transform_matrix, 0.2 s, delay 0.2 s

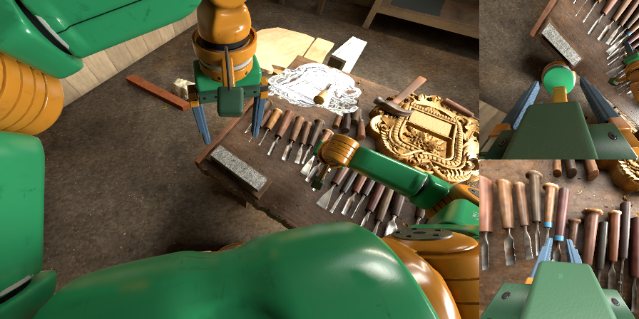R 354 -333 656, 35 -37 -86, -73 -69 0, 26. L 328 -36 891, 0 0 -100, 0 -100 0, 80. Camera 118 -14 1167, 48 -9 -87, -18 -98 0
right matrix: 0.591 -0.728 0.347 0.354 -0.628 -0.686 -0.368 -0.333 0.506 0.000 -0.862 0.656; gripper: 0.026
left matrix: 1.000 0.000 -0.002 0.328 0.000 -1.000 0.003 -0.036 -0.002 -0.003 -1.000 0.891; gripper: 0.080

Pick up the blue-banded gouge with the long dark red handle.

right matrix: 0.587 -0.731 0.348 0.358 -0.631 -0.682 -0.370 -0.338 0.508 -0.002 -0.861 0.648
left matrix: 1.000 0.000 -0.001 0.328 0.000 -1.000 0.002 -0.036 -0.001 -0.002 -1.000 0.891
